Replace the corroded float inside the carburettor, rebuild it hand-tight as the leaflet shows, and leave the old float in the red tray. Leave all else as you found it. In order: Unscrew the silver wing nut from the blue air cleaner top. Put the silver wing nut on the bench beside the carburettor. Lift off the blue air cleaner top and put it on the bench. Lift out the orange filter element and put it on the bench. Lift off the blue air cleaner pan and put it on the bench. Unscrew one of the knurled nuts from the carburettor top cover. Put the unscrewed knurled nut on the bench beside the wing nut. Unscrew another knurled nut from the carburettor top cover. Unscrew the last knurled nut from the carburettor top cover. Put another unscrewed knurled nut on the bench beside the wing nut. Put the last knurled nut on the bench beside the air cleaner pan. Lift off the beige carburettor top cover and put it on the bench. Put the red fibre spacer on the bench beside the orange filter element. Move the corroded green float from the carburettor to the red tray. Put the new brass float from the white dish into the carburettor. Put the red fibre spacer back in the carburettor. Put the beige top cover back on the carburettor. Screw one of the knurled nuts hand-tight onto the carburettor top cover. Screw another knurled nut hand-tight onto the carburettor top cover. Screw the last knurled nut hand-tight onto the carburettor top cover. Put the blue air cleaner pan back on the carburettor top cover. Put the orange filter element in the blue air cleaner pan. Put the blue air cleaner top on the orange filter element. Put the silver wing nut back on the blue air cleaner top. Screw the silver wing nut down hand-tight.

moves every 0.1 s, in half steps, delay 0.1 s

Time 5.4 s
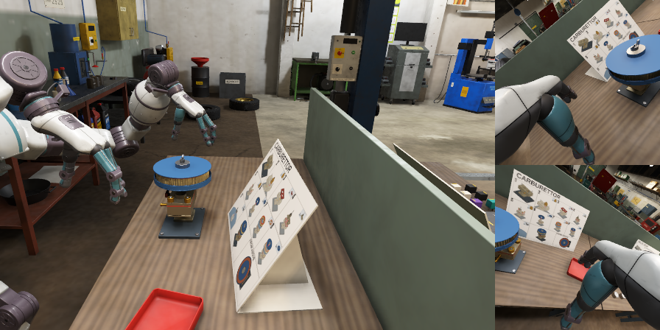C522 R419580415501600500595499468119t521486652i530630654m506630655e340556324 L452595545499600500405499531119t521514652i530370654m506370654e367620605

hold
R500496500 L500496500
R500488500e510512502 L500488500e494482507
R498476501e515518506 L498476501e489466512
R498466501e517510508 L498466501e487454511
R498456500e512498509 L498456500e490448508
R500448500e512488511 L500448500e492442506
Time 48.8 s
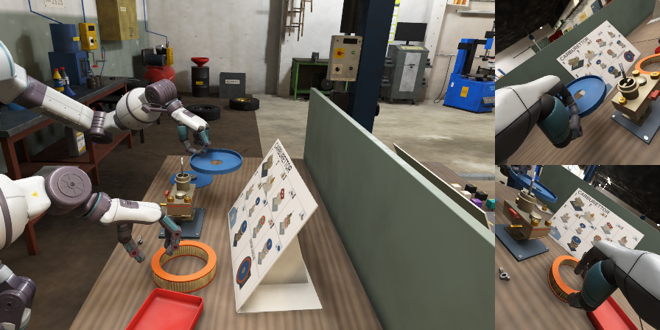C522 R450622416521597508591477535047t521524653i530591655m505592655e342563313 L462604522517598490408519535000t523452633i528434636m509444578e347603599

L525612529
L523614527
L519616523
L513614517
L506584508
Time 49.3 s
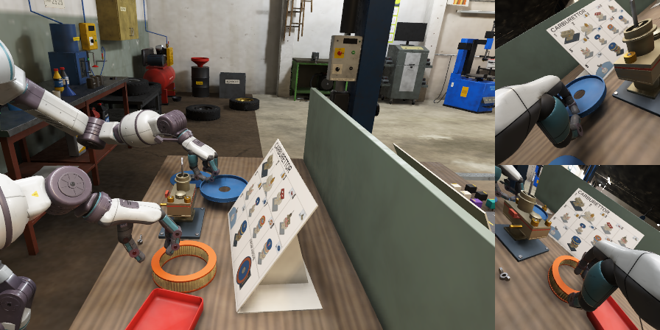C522 R450622417521597508591478535047t521524653i530591655m505592655e342563313 L468633529517598490408519535000t523452633i528434636m509444578e339610598

L500548500
L498516496
hold
L496502498500500498500
hold
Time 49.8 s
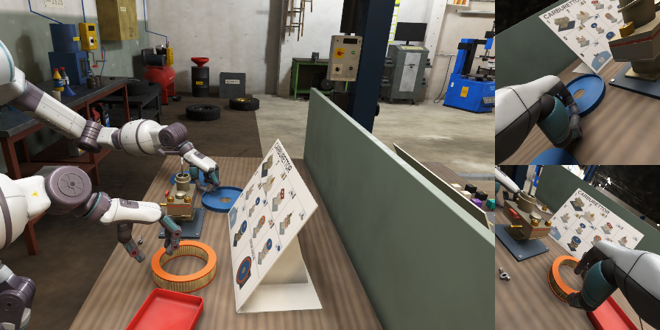C522 R450622416521597508591477535047t521524653i530591655m505592655e342563313 L469642529517598490408520535000t523452633i528434636m509444578e336613597

L500500500
Lt506479487
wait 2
Rt500499500i500502500
Rt500491502i498511502m501488493
Rt500478502i495525502m501473475
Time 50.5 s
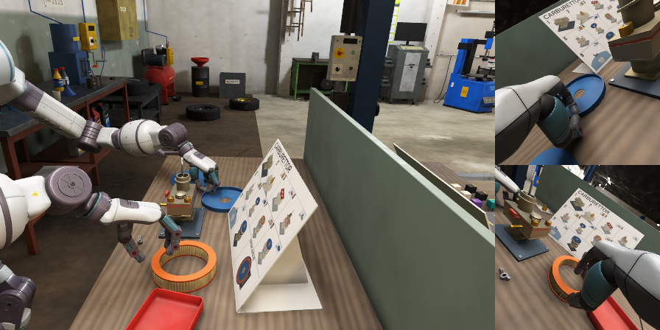C522 R450622417521597508591478535047t521524653i530592655m505592655e342563313 L469642529518598490408520535000t523452633i528434636m509444578e336613597

Rt500471500i493527499m502467453
Rt500473496i494523495m503478450
Rm501493470
Rt500493498m501499488
Rm500500496
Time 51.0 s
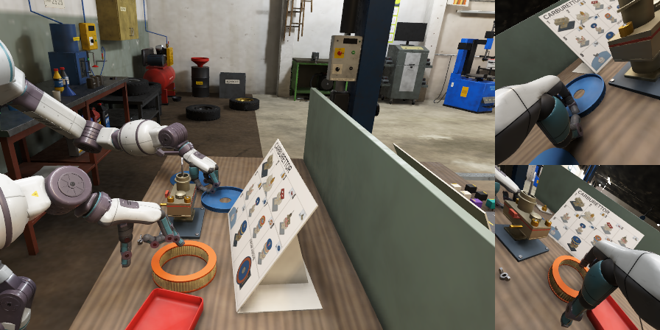C522 R450622417521597508591477535079t521489652i522622655m508555597e342563313 L469642529518598490408520535000t523452633i528434636m509444578e336613597

Ri500506498
hold
hold
R500500502i499500500 Lt506480487i504519487
R500496510500506500500t500503501i499495501 L500502500t503490495i502510495
R499490520502514502500t500507501i500492500 Lt500501500i500501500
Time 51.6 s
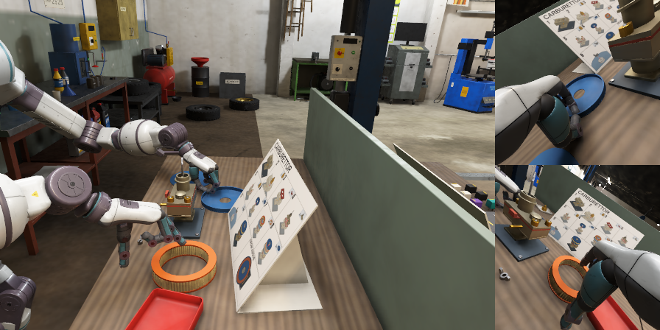C522 R450622417521597508591477535083t521486652i522625654m508555593e342563313 L469642529518598490408520535000t523452633i528434636m509444578e336613597

R501482534506522504500t500510501i500490500 Li499500500
R502476544506526504500t500510500i500491499 Li499499500
R500474550506528504500t500510500i500491500e545524534 Lt500501500
R500474548506528504500t500510500i500491500e549522536 L500502500t500502500i500498500
R502474546506528504500t500510500i500490500 Lt500506500i500494499m500500502
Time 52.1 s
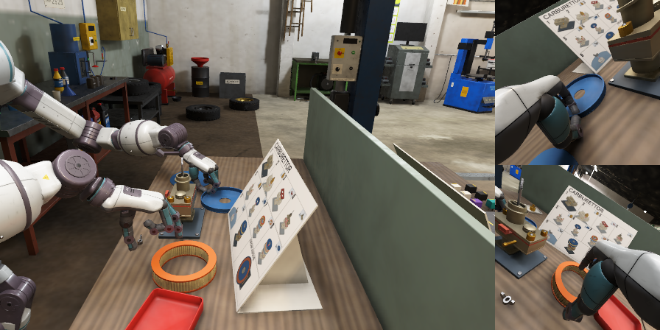C522 R450617425519598509596479517062t522500653i521610654m508555593e349568319 L469642529518598490408520535000t523454634i527433637m509444578e336614597

R502476546506528504500t500511500i500489500 L500500500t500509500i499489499m500501507
R502472546506528504500t500511500i500489500 L502486500t501511501i498486499m500500507
R500476546506528506500t500511500i501489500 L502472500t501508500i499492500m500500507
R500476546506528504500t500510500i501490500 L498448500t500502499i499498500m500500507
R500476546504528504500t500510500i501490500e556518558 L492434500t500498499i500501500m500501506
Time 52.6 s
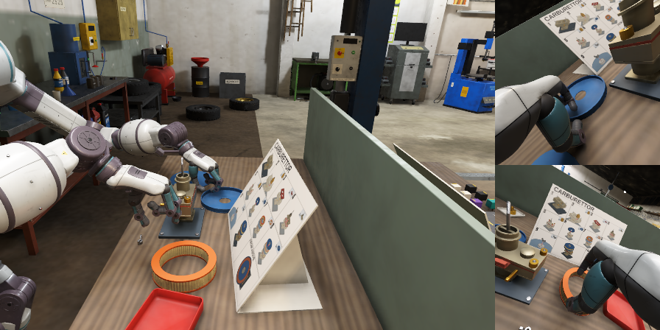C522 R450611436518598511598483492036t521517653i522593655m508555593e361574329 L469640529518598490408521535013t524465634i526419635m509445586e336613597

R500476546504528504500t500510500i500495500e556514560 L484442501t500498500
R502476546504528506500t500510500i500496500e556514564 L480466501m500500502
R502478546506528506500t500506499i501491499m500500499e553516568 L484488501
R500476548506530506500t500499500i500499500m500499500e551516570
R500476546506528504500t500500501e549514570
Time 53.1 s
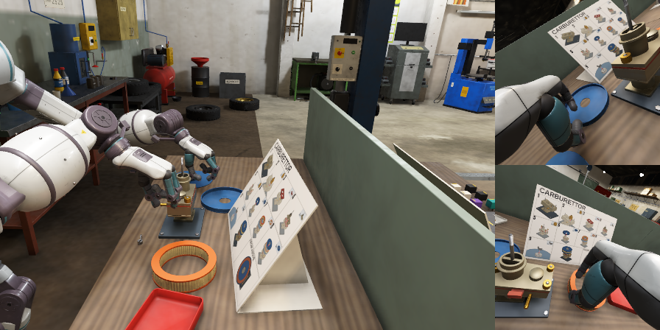C522 R450605448516598512594489467016t522532653i523582655m508555593e374579344 L465629530518598490408521535011t524464633i526420635m509446592e336610600

R502474546506528504500t500501500m500500501e547510572
R502474546504528504500
R500470550504528504500 L500498500
R500492544504520504500
R501514534502512504500
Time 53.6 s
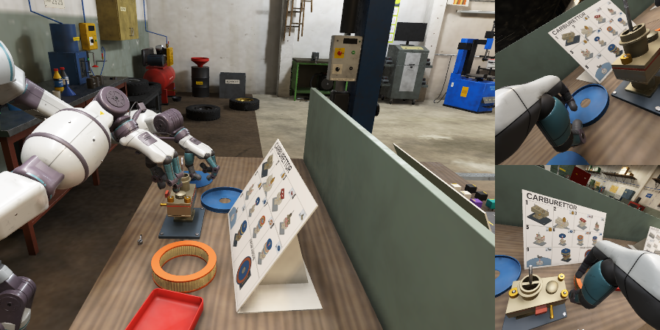C522 R450598459516598514583494444016t522532653i523583655m508554593e385582362 L465628530518598490408521535011t524464633i526420635m509446593e337610600

R501532516500506502500
R500536504e496512502
R498526498
hold
R500500500
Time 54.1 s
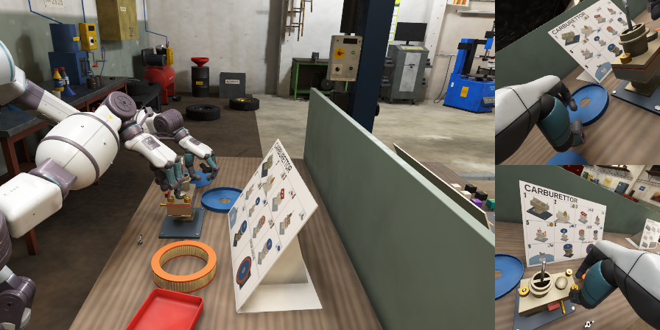C522 R450604464515598514579496439016t522532653i523583655m508554593e387585367 L465629529518598490408521535011t524464633i526420635m509446593e336610600

hold
hold
hold
hold
Lt501503505i499495507
Lt500517516i496480517
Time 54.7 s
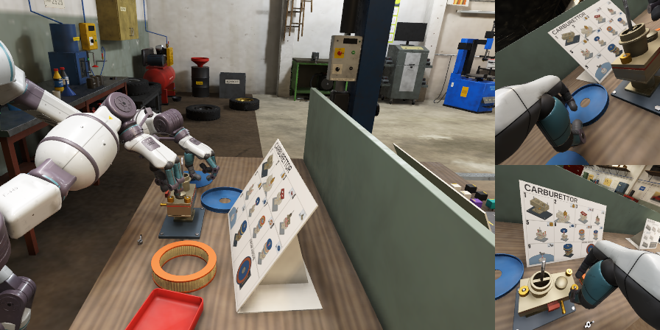C522 R450604464515598514580496440016t522532653i523583655m508554593e387585367 L465629530518598490408521535011t524464634i526419636m509446593e336610600

Lt500532519i496463517
Lt501539512i498464508
Lt499530503i500474500
Lt497516499
Lt497507498
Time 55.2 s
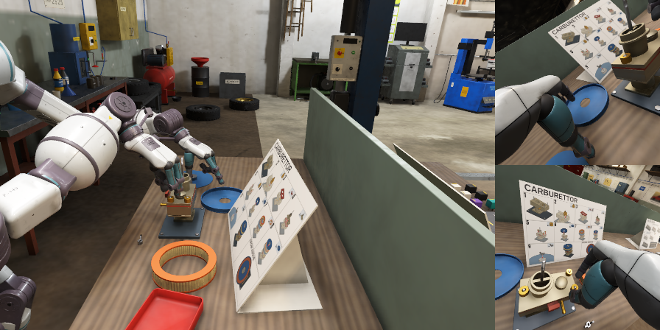C522 R450604464515598514580496440016t522532653i523583655m508554593e387585367 L465629530518598490408521535080t524509653i522372653m509446593e336610600

hold
hold
hold
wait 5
R496516498t500503500i501497500 L492488502496496504500t500493502i500510502
R494532494m500500499 L480472503492488508500t500490502i500514502
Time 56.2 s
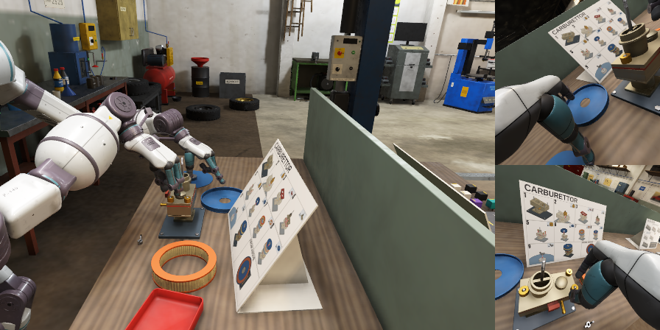C522 R450604464515598514580496440016t522532653i523583655m508554593e387585367 L465629530518598490408521534085t521513652i522371653m509446593e336610600

R488534494t501514497i502486497m500500497 L460444504488482512500t500488501i500514501
R492518500t500501500i500499500m500500499 L444422506483478513500t500490500i500511500
R518504509t500504499i500496499 L438412508481474515500i499510500
R538500511t500505499i501492498m500500496 L436416507481474519500i499510500
R521498477t500508499e495488482 L438416508483474519500t500513498i500510500
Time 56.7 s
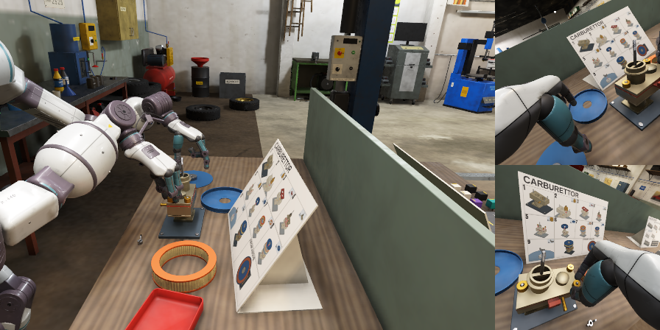C522 R451610464515598514580496440006t521538652i524576654m508554592e385588367 L453612531511597480402514515057t522497654i521393655m509446593e333608603

R482500443t500498501i499506502m500500502e472490443 L442416508483476517500i500510500
R450500460m500500503e474502455 L456438502487482514500i501510500
R440502504t492504499m500500503e492514500 L472466497492488510500i501511500
R478500551m500500502e520512547 L490486498496494506500i501511500
R528500565t500501500e534502561 Lt500495501i500503500
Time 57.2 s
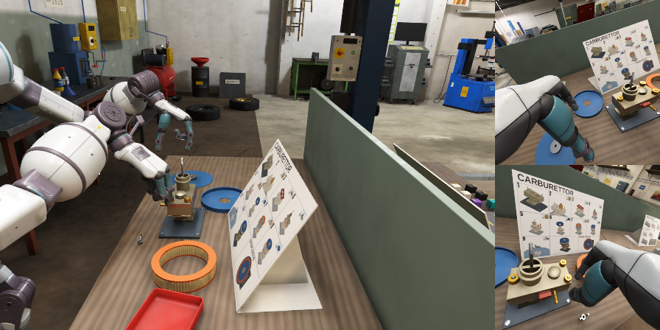C522 R444609460516598515580496440011t521535653i523579655m509554592e382588362 L441597531505595470400504498062t522510653i522410655m509446593e333605607

R559502532e525492535 Lt500481503i501512498m500500498
R558502490e506486496 Lt500497500i500502500m500500501
R520498443i500496499e480488453 Lt500500499i500502501m500500501
R477498429t502505499e464496437 Lt500501498
R447500468t502508498i500501500e473506463 Lt500493499
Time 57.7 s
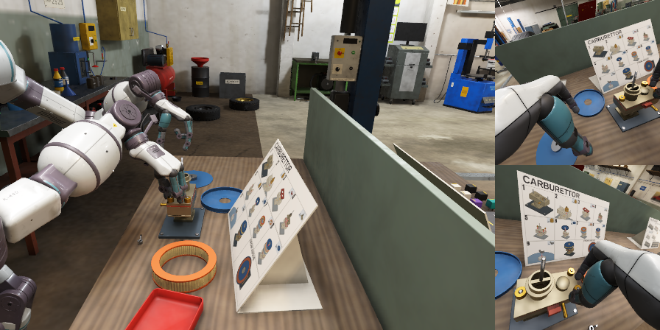C522 R452609461515598514580497440017t523529655i523578655m509554593e385587366 L441597532504595469400503497051t522502654i523416655m509446593e333605607

R443500518t499510498i500501500e496514506 Lt500490500
R480500561500500500500t500502499e522512549 Lt500490500
R525500567t500499500e534502561 Lt500490500
R557500528e525490535 Lt500489500
R558502488i501491499e506488496 Lt499489500
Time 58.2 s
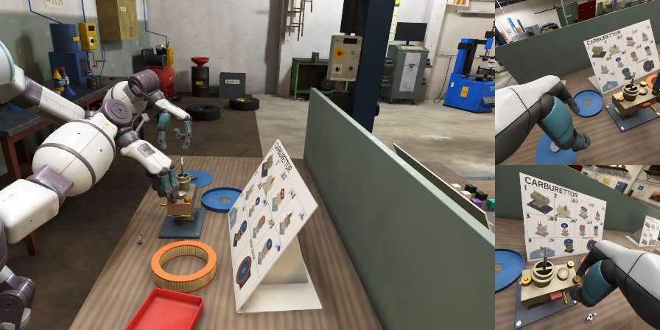C522 R448609466516598514579496439013t522537653i522587656m509554593e385588368 L441597532504595470400503497036t522488653i523416655m509446593e333605606

R520500443e480490453 Lt499489500
R477500433t500501500e464496437 Lt500489500
R445500468t496504500i500502500e474506461 Lt500489500
R441500514t493509499e494514504 Lt501490498i502511497m500500499
R478500555t498503500e520512547 Lt502480495i504522493m500501496
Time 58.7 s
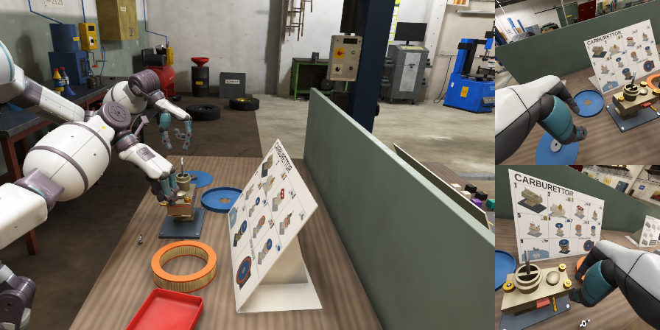C522 R447609458516598515579496439011t522535653i523579655m509554593e382587361 L441597532504595470400504497019t521470653i523417655m509446593e333605607

R525500565e534502561 Lt500499500i500497500m500500501
R557500530t501499500e525490533 Lt499504502i498488503m500500502
R556502488i501492499e506488496
R520498443e480488451
R477498431t502505499e466496437
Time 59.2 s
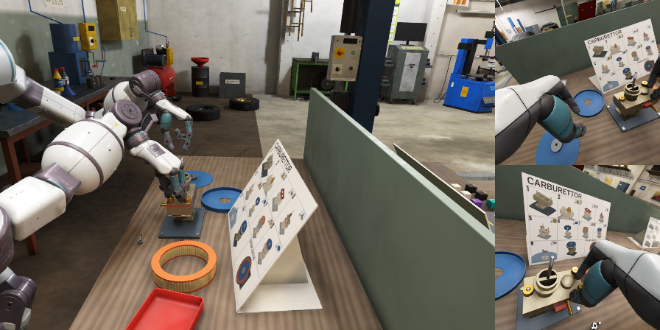C522 R453609465515598514580497440016t519529654i523578655m509554593e386587369 L442597533504595469400503497015t521467653i523417655m509446593e333605607

R447498468t502508498i500501500e475506463
R443500518t500510498e496514506
R480500559t500502500e520512549
R525500567e532502561
R557500528t499498500e523492533
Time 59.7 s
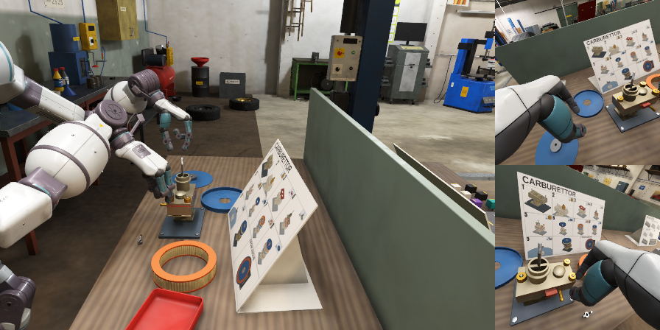C522 R445609463516598514579496439012t522538653i522585656m509554593e383588365 L441597532504595470400504497015t521467653i523417655m509446593e333605606

R556504488i501491499e506488496
R520500443e480490451
R477498431t500501500e466496437
R445500468i500502500e474506461
R441500514t495509499e494514504
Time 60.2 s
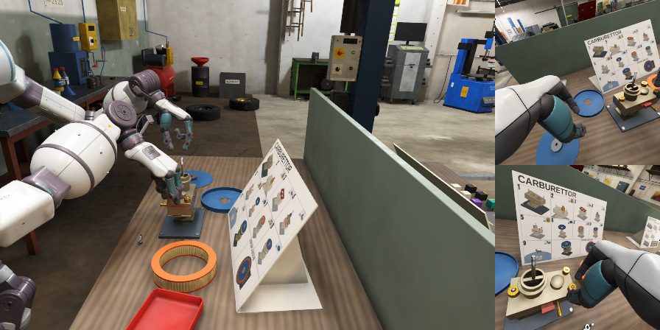C522 R450609458515598514579496439015t523531654i523579655m509554593e384586363 L441597532504595469400503497015t521467653i523417655m509446593e333605607

R478500557t499503500e520510547
R525502565e532502561
R557502530e525490533
R558502488i501491499
R520500443
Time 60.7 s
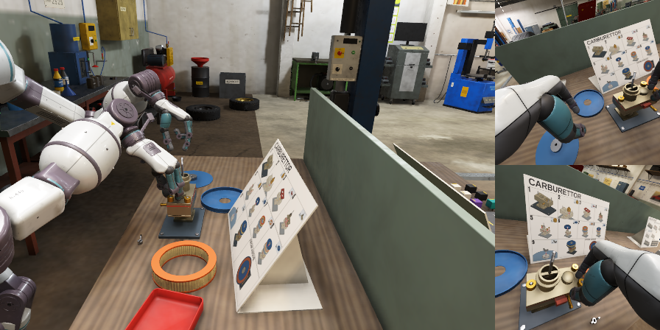C522 R452609467515598514579496439011t521536654i523582655m509554593e386587370 L442597532504595469400503497015t521467653i523417655m509446593e333605606

R477498431
R443502468i500502500
R441500512t494508498e494510502
R480500555t499503499e522506545
R527500565t500500499e534498559
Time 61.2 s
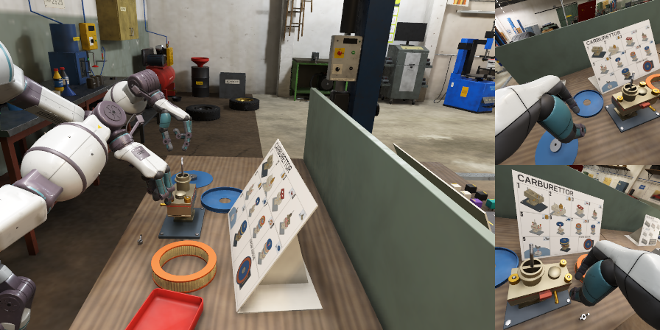C522 R444609461516598515579496439010t521537653i523579655m509554593e382588362 L441597531504595470400504497015t521467653i523417655m509446593e333605606

R557502530t501499500e525492535
R556502488i501492499e504488496
R520500443i500496499e480490451
R477498431e466496437
R443500468e473506463
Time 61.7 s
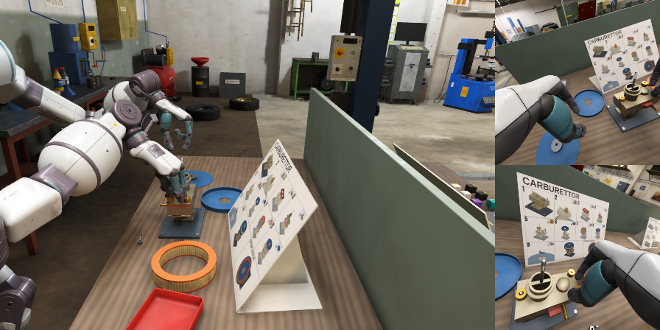C522 R453609462515598514580497440016t527530654i523578654m509554593e385586366 L442597533504595469400503497015t521467653i523417655m509446593e333605607

R441500514t494509499i500501501e494512504
R478500557t498503500e520510547
R525504565t500501500e532504559
R559500528e525492533
R558502488i501491498e504488496
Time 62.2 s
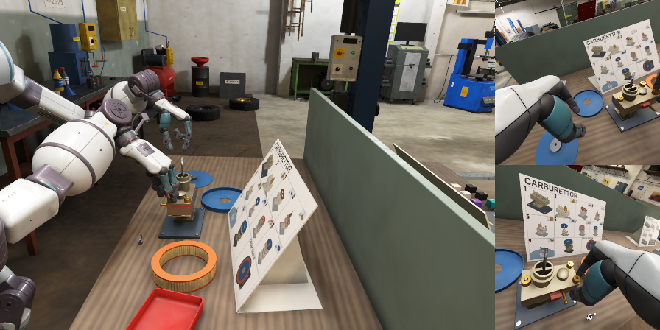C522 R448609466516598514579496439013t521537653i522587656m509554593e385588368 L441597531504595470400503497015t521467653i523417655m509446593e333605606

R520500443e480490451
R477498433e464494437
R443500468i500502500e473508463
R441498514t494508498e494512504
R482502553t498503499e520512545
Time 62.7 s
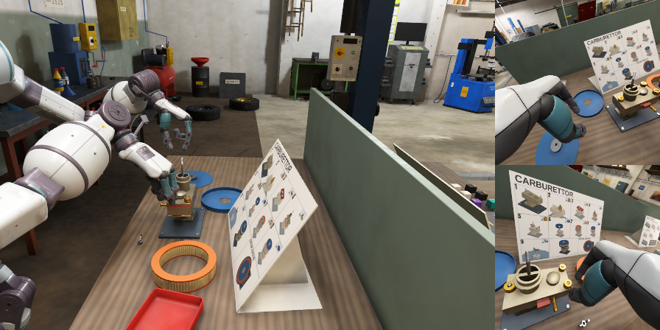C522 R447609459516598515579496439011t522535654i523579654m509554593e382587361 L441597532504595470400504497015t521467653i523417655m509446593e333605607

R530502561e534500557
R547502530t500499500
R532502499i501492499
R507498474
R487496477i500499500
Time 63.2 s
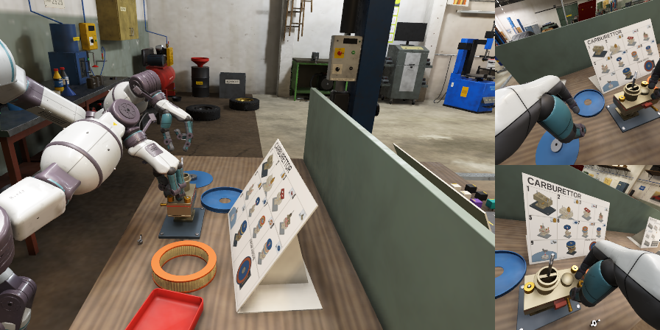C522 R452609465515598514579496439010t521536653i523580654m509554593e386587369 L442597532504595469400503497015t521467653i523417655m509446593e333605607

hold
Ri500501500
R502502502
hold
hold
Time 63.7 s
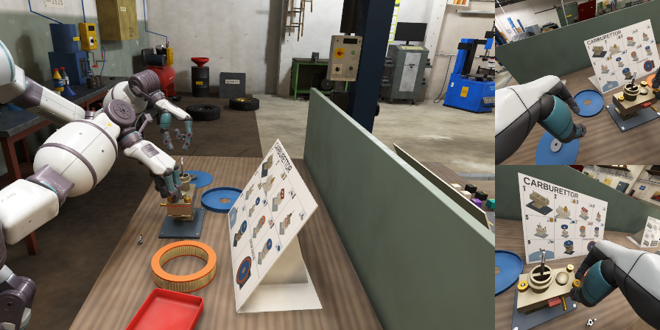C522 R450609463515598514579496439010t521536653i523580654m509554593e385587366 L442597532504595469400503497015t521467653i523417655m509446593e333605607

hold
hold
R500498504
R504498508
R520498507
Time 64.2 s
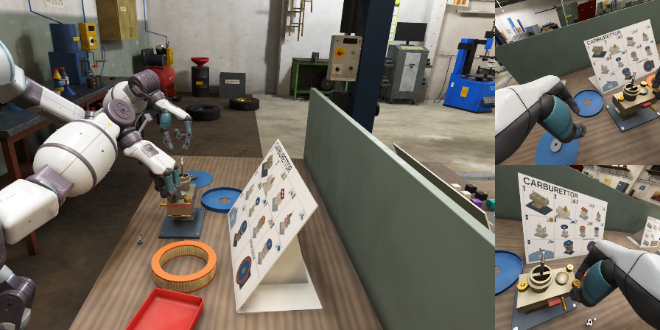C522 R450609464515598514579496439010t521536653i523580654m509554593e385587366 L442597532504595470400503497015t521467653i523417655m509446593e333605606

R532500495
R511500464e487490469
R476500441e470492443
R447498464t498506499e474502459
R441500512t497509499e496514504
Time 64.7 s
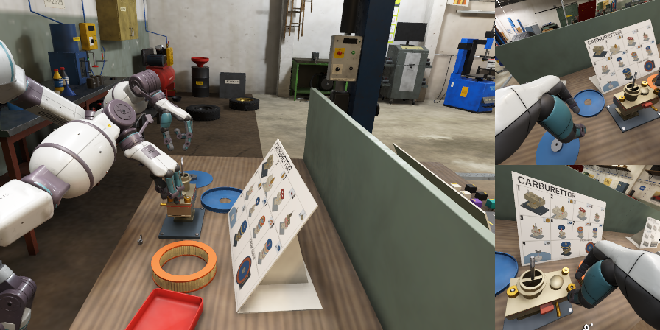C522 R450608458516598514579496439015t522532654i523580654m509554593e383586363 L442597532504595469400503497015t521467653i523417655m509446593e333605607

R480500559t500503500e524512551
R527502569e535502565
R553500524t501499500e519490527
R545502474t500499500i501492499e495488480
R516500437e476490447
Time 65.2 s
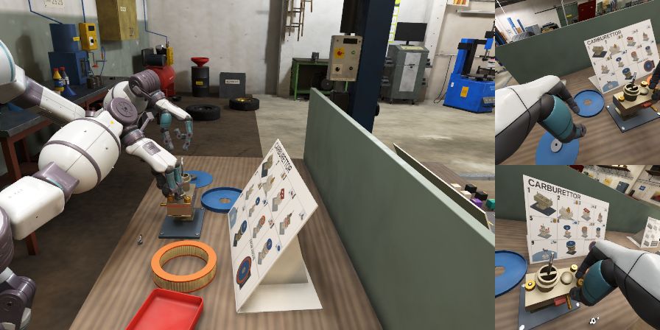C522 R451609466515598514579496439011t522537653i523581655m509554593e386587369 L442597532504595469400503497015t521467653i523417655m509446593e333605606

R482498443502500500500i500499500e472496449
R455498478t496508498e481506473
R447500522t498509498e500514510
R480502561t500502499e522512549
R525500567e534502561
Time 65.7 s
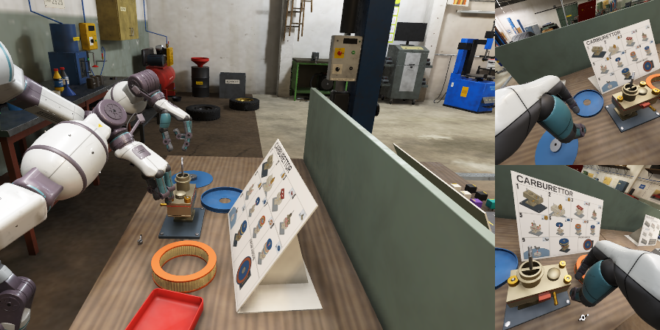C522 R444608460515598515579497439009t521537653i523579655m509554593e382587362 L441597531504595470400503497015t521467653i523417655m509446593e333605606

R551500520e519490525
R543504472t500499501i501492499e495490478
R516500437e476490445
R482496445
R455500478t497508499
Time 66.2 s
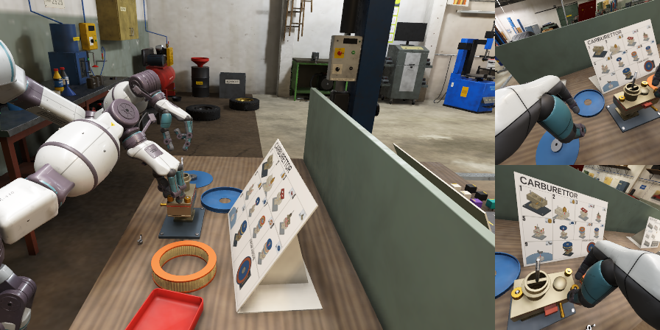C522 R452608460515598515580497439018t524528655i523580655m509554593e385586365 L442597532504595469400503497015t521467653i523417655m509446593e333605607

R447500522t498509498
R480502561t500502499
R525500567e534500561
R551500522e521486523
R545504472e497484476
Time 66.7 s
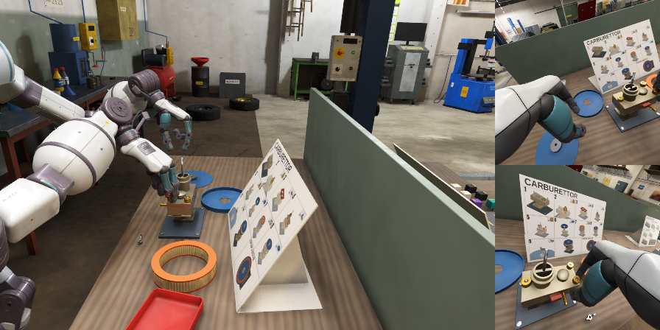C522 R449608466515598514579497439012t521537653i522585656m509554593e385588368 L441597532504595470400503497015t521467653i523417655m509446593e333605606

R514502437e476490445
R482498443
R455500478
R447502524t499506499
R482502563t500501500
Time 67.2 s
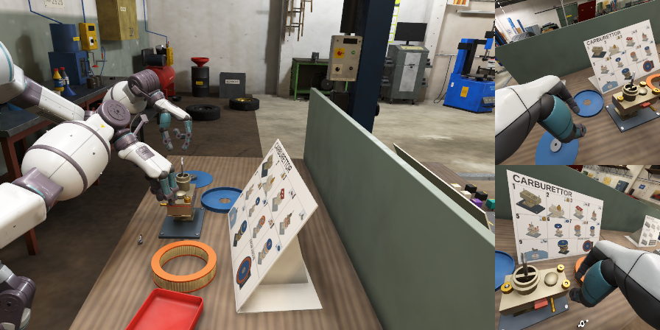C522 R447608458515598515579497439011t521536653i523580655m509554593e382586361 L441597531504595470400504497015t521467653i523417655m509446593e333605607

R527500567e536498561
R551500520e521486523
R543504472e495486476
R515500437e476490445
R480498445
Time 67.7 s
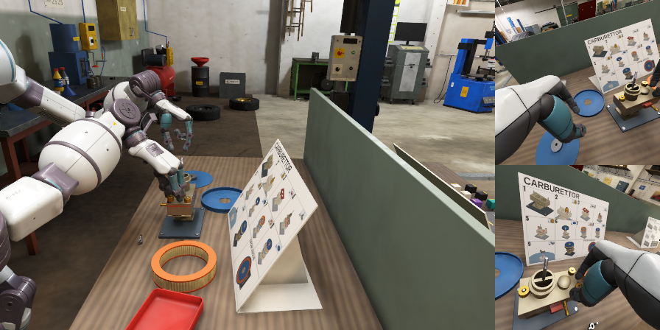C522 R453609463515598514579497439014t523532654i523580655m509554593e386586367 L442597532504595469400503497015t521467653i523417655m509446593e333605607

R455500480t498507499
R449500526t499506499
R484502559t500502500
R528502561e532498557
R543500528
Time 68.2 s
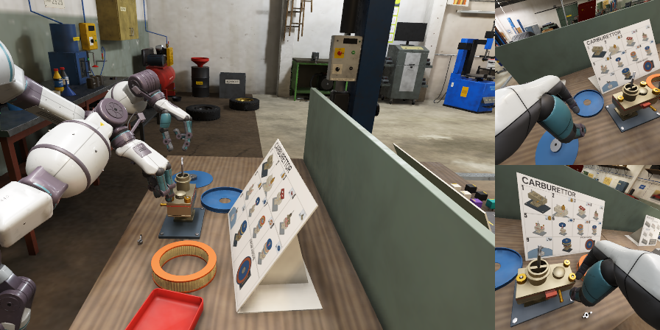C522 R446608463516598514579496439012t521537653i522584656m509554593e383588365 L441597532504595470400503497015t521467653i523417655m509446593e333605606

R530502495t500499500
R507502474
R489498480
R486500491
hold
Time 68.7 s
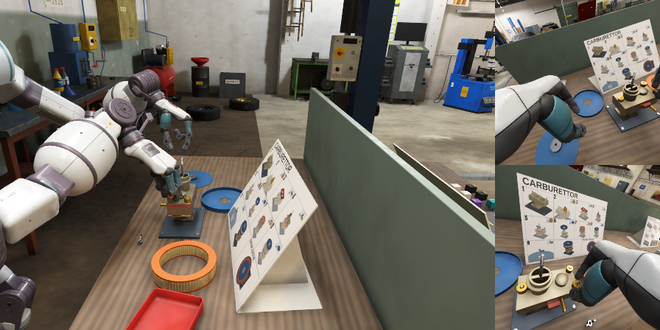C522 R450608463515598515579497439010t521536653i523580655m509554593e385587366 L441597532504595470400503497015t521467653i523417655m509446593e333605607

hold
hold
hold
hold
R498500500
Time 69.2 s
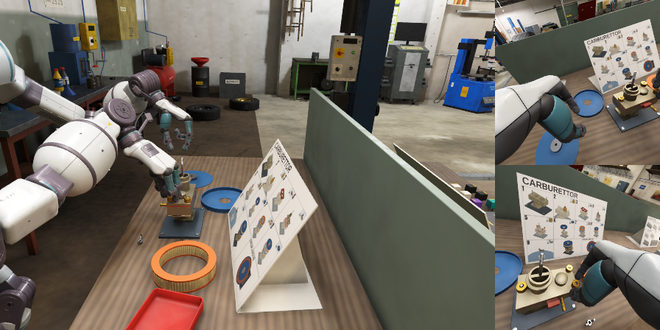C522 R450608463515598515579497439010t521536653i523580655m509554593e385587366 L442597532504595469400503497015t521467653i523417655m509446593e333605607

hold
hold
Rt500503500i500496500
Rt500505500i501495500
R500502500i501495500
Rt500505500
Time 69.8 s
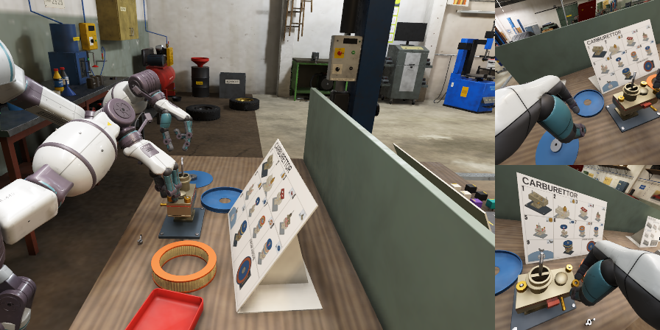C522 R449608463515598515579497439006t521539653i524577655m509554593e385587366 L442597532504595469400503497015t521467653i523417655m509446593e333605606

R500502502t500501500
Rt501507498i501492498m500500498
Rt501513496i502485495m500499496
Rt502516494i503481493
Rm500500496
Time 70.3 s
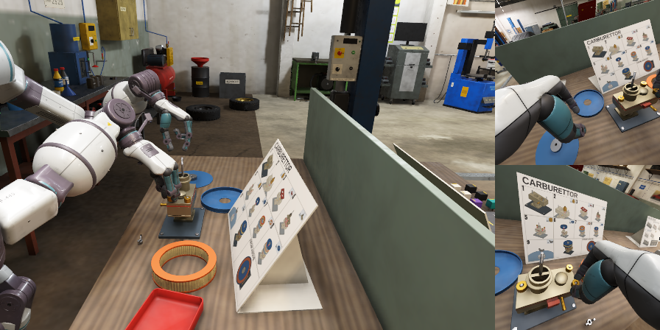C522 R449609463515598515579497439002t521542653i524575655m509554591e385587366 L442597532504595470400503497015t521467653i523417655m509446593e333605606

Rt502517495i503482494m500500496
Rm500500496
R500498500m500500496
R500490500
R500480500t503516495m500500496 L500500498
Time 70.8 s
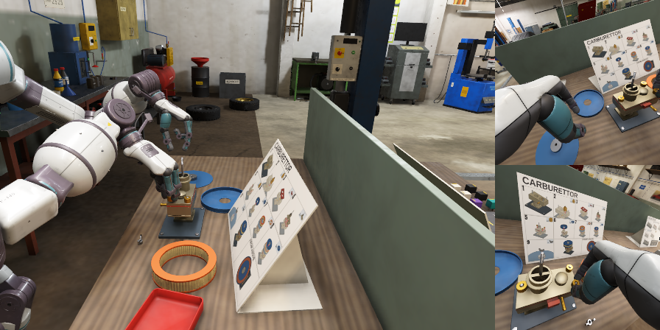C522 R450609463515598515579497439001t521542653i524574655m509554585e385587366 L442597532504595470400503497015t521467653i523417655m509446593e333605606

R502474502 L505498486
R502472502t503517495m500500497e510484502 L511498466
R498460498500498500500m500501498e510478496 L523496433
R490450488500494500500e505474482 L534494403
R475476471500482500500e482484451 L536494389
